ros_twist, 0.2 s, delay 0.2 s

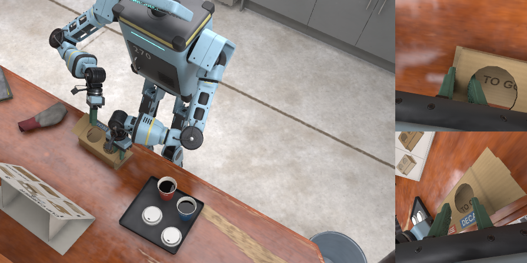R 393 -100 125, 56 33 -76, -40 -70 -59, 39. L 424 71 50, 15 7 -99, -3 -100 -8, 22. Base. Camera 1171 820 1676, -53 -27 -80, -56 83 9

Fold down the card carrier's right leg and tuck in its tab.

right_twist: {linear: {x: 0.024, y: -0.014, z: -0.015}, angular: {x: -0.52, y: 0.29, z: 0.42}}
right_gripper: {position: 0.045}
left_twist: {linear: {x: 0.000, y: 0.000, z: 0.000}, angular: {x: 0.00, y: 0.00, z: 0.00}}
left_gripper: {position: 0.000}
cmd_vel: {linear: {x: 0.000, y: 0.000}, angular: {z: 0.00}}
